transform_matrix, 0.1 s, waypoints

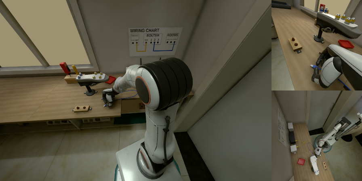R 540 149 792, -17 33 -93, 97 24 -9, 1, tips 25 50 154, 26 83 156, 9 62 105, -14 57 93, -30 56 84. Base. Camera 15 122 1424, 64 -30 -71, -42 -91 0
matrix: -0.190 0.967 -0.170 0.540 0.914 0.237 0.330 0.149 0.360 -0.093 -0.929 0.792; gripper: 0.001; thumb: 0.025 0.050 0.154; index: 0.026 0.083 0.156; middle: 0.009 0.062 0.105; ring: -0.014 0.057 0.093; little: -0.030 0.056 0.084
base: 0.000 0.000 0.000

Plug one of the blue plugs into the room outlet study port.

matrix: -0.197 0.949 -0.246 0.542 0.942 0.253 0.220 0.150 0.271 -0.189 -0.944 0.796; gripper: 0.000; thumb: 0.025 0.051 0.154; index: 0.026 0.082 0.156; middle: 0.009 0.062 0.104; ring: -0.014 0.057 0.094
base: 0.000 0.001 0.000
